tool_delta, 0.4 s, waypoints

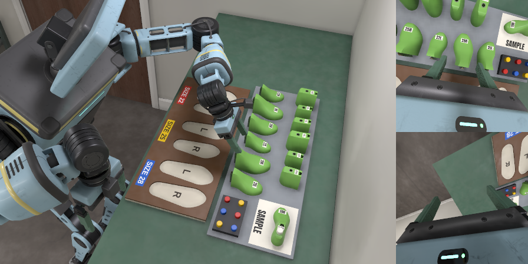R -211 789 482, 1 100 0, 47 0 88, 110. L 138 983 844, 47 87 -14, -32 2 -95, 69. Base. Camera 1099, 0 74 67, 100 0 0

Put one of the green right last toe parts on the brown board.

R539381511500500500500 L496512520500501498500 B500500500
